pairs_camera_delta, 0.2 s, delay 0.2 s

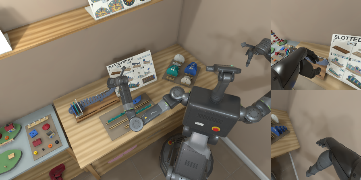R 763 -208 1267, 5 62 79, 37 -74 56, 96, tips 15 -12 123, 21 106 124, 4 106 125, -13 107 122, -28 104 102. L -162 -48 1467, 13 25 96, 96 20 -18, 20, tips 15 -29 124, 24 -64 126, 6 -64 125, -10 -41 66, -22 -40 59. Base. Camera 1360, -4 -62 -79

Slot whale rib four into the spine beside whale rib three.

R: position x=+0 y=+0 z=+0 rotation rx=-0.1 ry=-0.1 rz=+0.1 thumb thumb_x=+0 thumb_y=+0 thumb_z=+0 | L: position x=+119 y=-49 z=+27 rotation rx=+0.5 ry=+12.2 rz=+14.5 grip=+1 thumb thumb_x=+0 thumb_y=+1 thumb_z=+0 middle middle_x=+0 middle_y=+0 middle_z=+0 ring ring_x=+0 ring_y=+0 ring_z=+0 little little_x=+0 little_y=+0 little_z=-1 | base forward=+0 left=+0 turn_left=+0.0
